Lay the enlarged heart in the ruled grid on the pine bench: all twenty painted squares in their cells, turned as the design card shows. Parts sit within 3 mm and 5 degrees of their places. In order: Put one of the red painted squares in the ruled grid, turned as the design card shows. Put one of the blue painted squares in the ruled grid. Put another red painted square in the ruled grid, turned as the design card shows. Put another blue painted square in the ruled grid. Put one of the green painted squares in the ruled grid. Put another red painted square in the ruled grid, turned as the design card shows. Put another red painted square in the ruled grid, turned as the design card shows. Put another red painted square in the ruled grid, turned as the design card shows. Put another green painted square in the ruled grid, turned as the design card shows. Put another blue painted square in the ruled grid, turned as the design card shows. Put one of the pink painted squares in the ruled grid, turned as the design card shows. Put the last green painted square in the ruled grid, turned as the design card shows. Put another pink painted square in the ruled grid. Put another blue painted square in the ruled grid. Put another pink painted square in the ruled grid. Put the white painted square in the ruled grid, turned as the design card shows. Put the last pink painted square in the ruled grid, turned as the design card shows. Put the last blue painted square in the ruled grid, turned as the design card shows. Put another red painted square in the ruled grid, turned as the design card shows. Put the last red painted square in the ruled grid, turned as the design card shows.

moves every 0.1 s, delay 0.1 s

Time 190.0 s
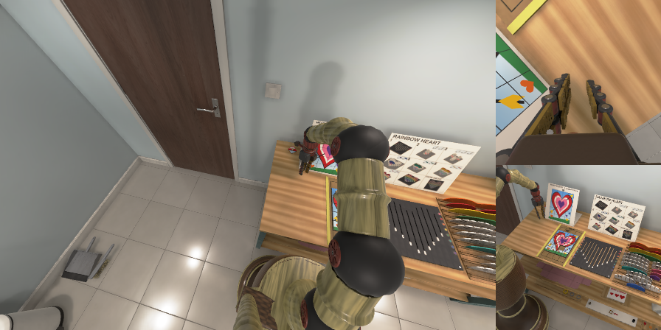C556 R580710382509599490424500435027e562573307

R469499545500484500500
R480500550500484500500
R491501553500484500500
R503502555500485500500
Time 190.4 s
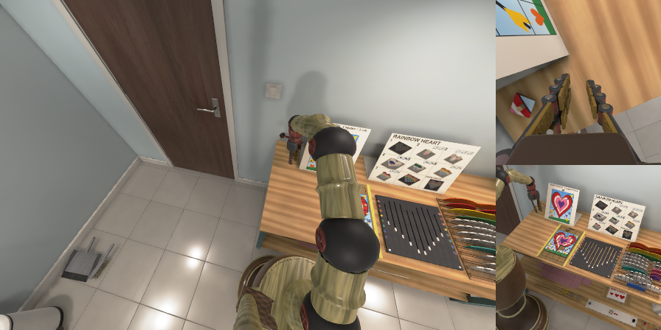C556 R569710402513599491442500419027e555584317

R512503554500485499500
R519504548501484499500
R521504542501485499500
R519504531502487499500
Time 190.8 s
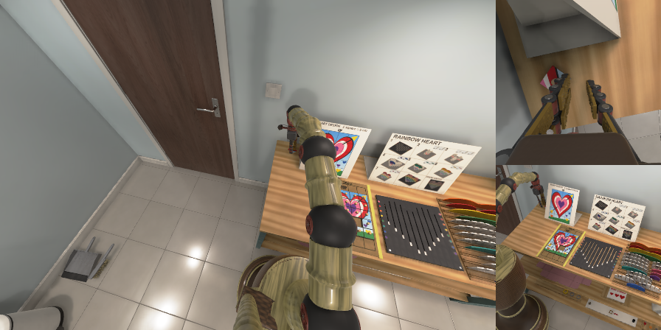C557 R573712424516598492462499407027e555605329

R515506520502490499500
R509504509
R504501501501498500500
hold
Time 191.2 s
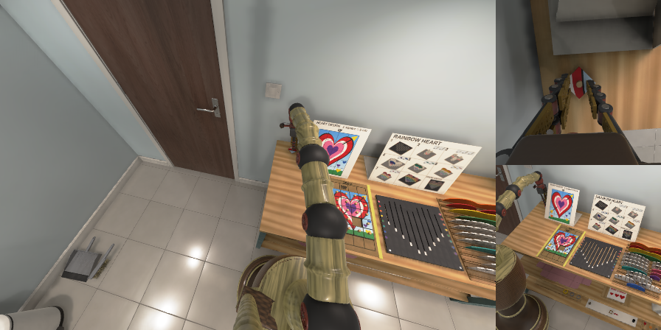C557 R578715433517598495473500404027e557621333

hold
hold
R501498497
R500501497
R499507496
